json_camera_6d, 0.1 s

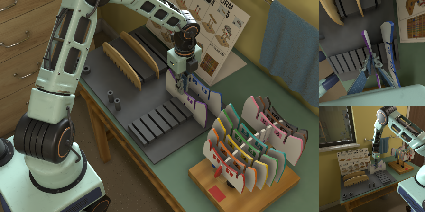R 80 -63 1420, 1 61 79, 80 -48 35, 5. Base. Camera 1195, -1 -61 -80
{"arm": {"position": [0.080, -0.063, 1.420], "rotation": [-0.594, -0.634, 0.495, 0.805, -0.477, 0.353], "gripper": 0.005}, "base": [0.000, 0.000, 0.000]}

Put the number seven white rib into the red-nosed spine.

{"arm": {"position": [0.080, -0.069, 1.412], "rotation": [-0.593, -0.635, 0.495, 0.805, -0.478, 0.352], "gripper": 0.000}, "base": [0.000, 0.000, 0.000]}
